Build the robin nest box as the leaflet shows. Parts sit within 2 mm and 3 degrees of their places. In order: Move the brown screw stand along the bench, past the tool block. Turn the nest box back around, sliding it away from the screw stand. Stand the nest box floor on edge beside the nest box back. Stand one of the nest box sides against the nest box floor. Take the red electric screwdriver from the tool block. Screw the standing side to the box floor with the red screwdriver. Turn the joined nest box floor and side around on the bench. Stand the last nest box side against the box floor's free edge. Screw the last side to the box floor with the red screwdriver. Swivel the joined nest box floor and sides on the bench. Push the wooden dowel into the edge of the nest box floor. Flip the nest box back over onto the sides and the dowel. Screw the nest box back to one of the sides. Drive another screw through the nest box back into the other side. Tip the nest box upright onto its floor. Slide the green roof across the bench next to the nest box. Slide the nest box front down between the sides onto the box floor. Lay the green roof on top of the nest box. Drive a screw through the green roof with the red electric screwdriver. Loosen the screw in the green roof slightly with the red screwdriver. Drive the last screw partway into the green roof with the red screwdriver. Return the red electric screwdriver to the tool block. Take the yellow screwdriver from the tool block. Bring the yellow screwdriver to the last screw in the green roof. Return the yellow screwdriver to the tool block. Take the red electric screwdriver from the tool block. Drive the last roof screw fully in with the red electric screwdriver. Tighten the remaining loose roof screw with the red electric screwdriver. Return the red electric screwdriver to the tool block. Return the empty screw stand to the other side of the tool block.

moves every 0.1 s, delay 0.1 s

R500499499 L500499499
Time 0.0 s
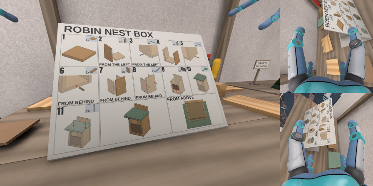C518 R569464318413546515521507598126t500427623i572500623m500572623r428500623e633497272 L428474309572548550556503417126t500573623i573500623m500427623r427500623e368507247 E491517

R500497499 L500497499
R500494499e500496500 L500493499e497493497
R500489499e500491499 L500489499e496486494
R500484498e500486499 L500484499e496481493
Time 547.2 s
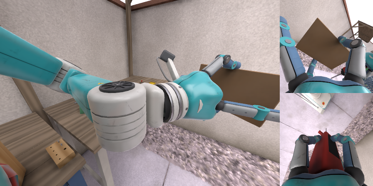C525 R575527250498600500571501570034t500475622i522500622m500523622r475500622e626471198 L544520293594500534500400500078t500546623i598500606m500454623r402500607e441521325 E535525

Rm502452450 L499499500 B503506542
Rm502452450 B503507547
Rm502452450 B503508551
Rm502452450 L499498500 B503510554
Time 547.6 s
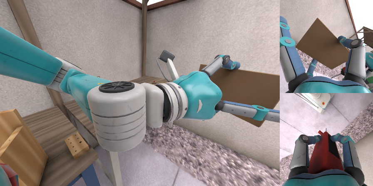C525 R575527250498600500571501570034t500475622i522500622m500523622r475500622e626471198 L543520293594500534500400500078t500546623i598500606m500454623r402500607e441521325 E535525

Rm502452450 B503512557
R499498500m502452450 B503513560
Rm502452450 B504515564
Rm502452450 B505517568
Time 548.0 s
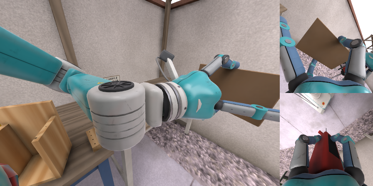C525 R574527250498600500571501570034t500475622i522500622m500523622r475500622e626471198 L543520294594500534500400500078t500546623i598500606m500454623r402500607e440521325 E535525

R500498501m502452450 B506520570
Rm502452450 B506522571
Rm502452450 L499499500 B507524573
R499497499m502452450 B508526576
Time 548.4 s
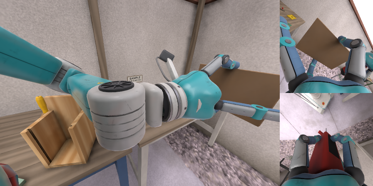C525 R575527250498600500571501570034t500475622i522500622m500523622r475500622e626471198 L543520294594500534500400499078t500546623i598500606m500454623r402500607e440521325 E535525

Rm502452450 B509529574
Rm502452450 B509530568
Rm502452450 B509533566
Rm502452450 B509536565
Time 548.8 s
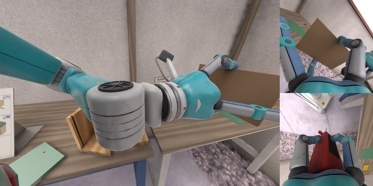C525 R574527250498600500571501570034t500475622i522500622m500523622r475500622e626471198 L543520294594500534501400500078t500546623i598500606m500454623r402500607e440521325 E535525

Rm502452450 B508538565
Rm502452450 B508540566
Rm502452450 B507543565
R500498500m502452450 B507545563
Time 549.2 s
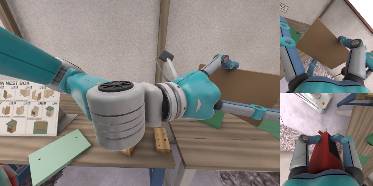C525 R574527250498600500571501570034t500475622i522500622m500523622r475500622e626471198 L543520294594500534500400500078t500546623i598500606m500454623r402500607e440521325 E535525

Rm502452450 B507548561
Rm502452450 B506551560
Rm502452450 B505553560
R499498499m502452450 B505555556
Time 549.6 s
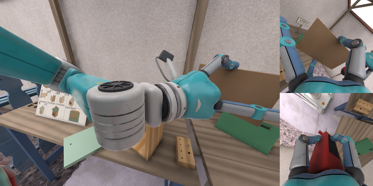C525 R574527251498600500571501570034t500475622i522500622m500523622r475500622e625471193 L543520294594500534500400500078t500546623i598500606m500454623r402500607e443521326 E535525

Rm502452450 B505558552
Rm502452450 L500499501 B504560550
Rm502452450 B503562547
Rm502452450 B503564542
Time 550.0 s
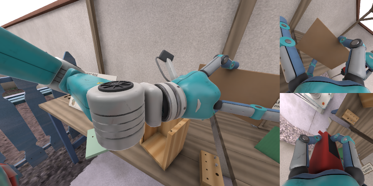C525 R574527251498600500571501570034t500475622i522500622m500523622r475500622e626471198 L543520294594500534500400500078t500546623i598500606m500454623r402500607e440521325 E535525

Rm502452450 B502567538
Rm502452450 B501569534
Rm502452450 B501571530
Rm502452450 B501572525
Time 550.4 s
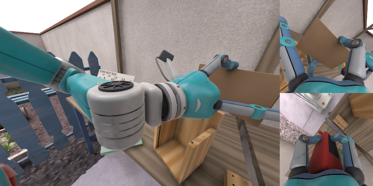C525 R574527251498600500571501570034t500475622i522500622m500523622r475500622e625471195 L543520294594500534500400500078t500546623i598500606m500454623r402500607e442521326 E535525

Rm502452450 B501574519
Rm502452450 B502576516
Rm502452450 B502576527
Rm502452450 B503575539
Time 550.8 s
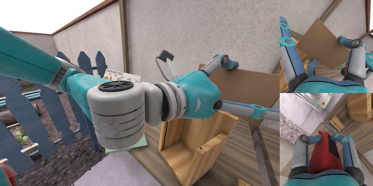C525 R574527250498600500571501570034t500475622i522500622m500523622r475500622e625471198 L543520294594500534500400500078t500546623i598500606m500454623r402500607e440521325 E535525

Rm502452450 B505576542
Rm502452450 B509576515
Rm502452450 B509575489
R502498494m502452450
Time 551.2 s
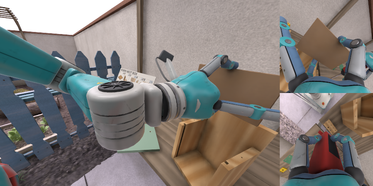C526 R574527251498600500571502570034t500475622i522500622m500523622r475500622e625470197 L543520294594501534501400500078t500546623i598500606m500454623r402500607e439520323 E535525

Rm502452450
Rm502452450
Rm502452450 L498500502
Rm502452450
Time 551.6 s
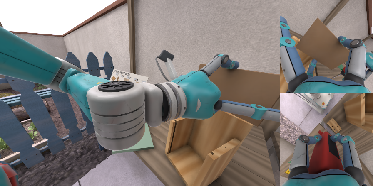C525 R574527250498600501571501570034t500475622i522500622m500523622r475500622e626471198 L543520294594500534500400499078t500546623i598500606m500454623r402500607e441521325 E535525

Rm502452450
R501498498m502452450
Rm502452450
Rm502452450
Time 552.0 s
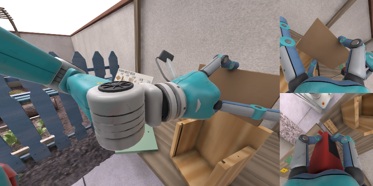C525 R574527250498600500572501570034t500475622i522500622m500523622r475500622e626471198 L543520294594500534500400500078t500546623i598500606m500454623r402500607e440521325 E535525

Rm502452450
R499498501m502452450 L499499501 B501500500 E497503
R500498501m502452450 E479516
R501498495500501500500m502452450 L503498498500501500500 E451537
